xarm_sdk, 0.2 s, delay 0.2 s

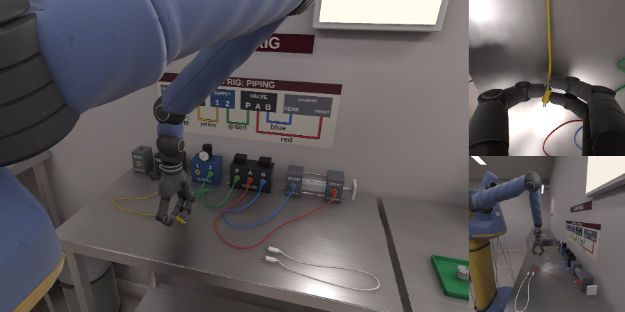R 598 -150 25, 0 1 -100, 97 -23 0, 5, tips 0 -14 157, 15 13 160, -15 15 160. Base. Camera -143 -530 636, 88 23 -43, 25 -97 1
arm.set_servo_cartesian([597.8, -150.0, 24.9, -179.9, -0.5, 76.7])
arm.set_gripper_position(27)
arm.move_thumb(0.0, -13.6, 157.3)
arm.move_index(15.2, 12.7, 159.7)
arm.move_middle(-15.2, 14.7, 159.8)
base.move(0.0, 0.0, 0.0)

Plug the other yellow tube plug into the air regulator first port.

arm.set_servo_cartesian([605.4, -149.3, 69.5, -183.0, -2.2, 62.1])
arm.set_gripper_position(0)
arm.move_thumb(0.0, -6.2, 153.4)
arm.move_index(15.2, 6.2, 156.7)
arm.move_middle(-15.2, 7.0, 156.7)
base.move(0.1, 0.0, 0.0)
